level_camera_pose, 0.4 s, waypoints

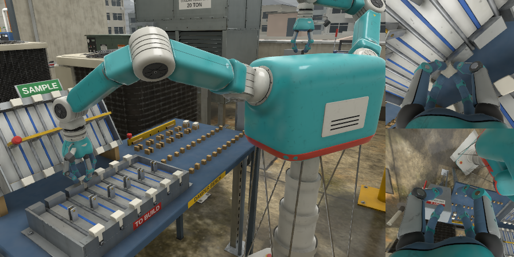R 467 91 1247, -1 100 0, -90 0 -43, 40, tips 0 -27 123, 26 0 123, 0 26 123, -26 0 123. L -335 411 731, -1 100 1, -56 0 -83, 26, tips 0 19 123, 17 0 123, 0 -21 124, -16 0 123. Base. Camera 488, 0 34 94, 100 1 0
R617523562499600500410500457040t500500500i500500500m500500500r500500500 L416603433499600501444500417026t500500500i500500500m500500500r500500500 B500500500

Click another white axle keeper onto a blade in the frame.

L423594444499600501444500417059t500517500i519500500m500484499r480500500
